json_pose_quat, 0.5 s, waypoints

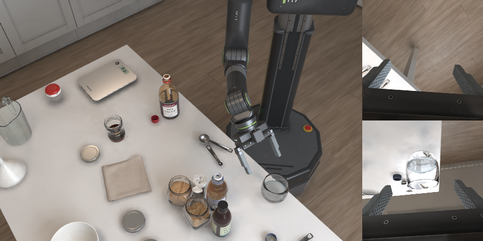R 575 -128 119, 54 45 -71, -64 77 0, 110. L 641 235 195, 0 0 -100, 0 100 0, 110. Camera 1276 -253 1168, -62 -12 -77, -13 99 -5
{"right": {"position": [0.575, -0.128, 0.119], "rotation": [0.360, -0.314, 0.869, 0.130], "gripper": 0.110}, "left": {"position": [0.641, 0.235, 0.195], "rotation": [0.001, 0.000, -1.000, 0.000], "gripper": 0.110}}

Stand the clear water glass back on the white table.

{"right": {"position": [0.564, -0.138, 0.140], "rotation": [0.360, -0.315, 0.868, 0.131]}, "left": {"rotation": [0.000, 0.000, -1.000, -0.001]}}
